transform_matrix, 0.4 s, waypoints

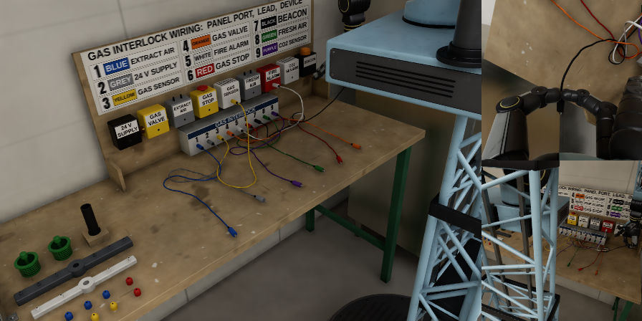R 543 -436 182, 2 -3 -100, 91 41 0, 0, tips 0 -12 158, 30 121 160, 0 9 160, -30 124 157. Base. Camera -261 834 757, 65 -55 -53, -69 -72 -9
matrix: -0.407 0.913 0.017 0.543 0.913 0.407 -0.027 -0.436 -0.031 0.004 -0.999 0.182; gripper: 0.000; thumb: 0.000 -0.012 0.158; index: 0.030 0.121 0.160; middle: 0.000 0.009 0.160; ring: -0.030 0.124 0.157
base: 0.000 0.000 0.000

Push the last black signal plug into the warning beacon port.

matrix: -0.849 0.525 0.068 0.613 0.529 0.844 0.092 -0.474 -0.009 0.114 -0.993 0.190; thumb: 0.000 -0.007 0.154; index: 0.030 0.126 0.155; middle: 0.000 0.000 0.155; ring: -0.030 0.125 0.157
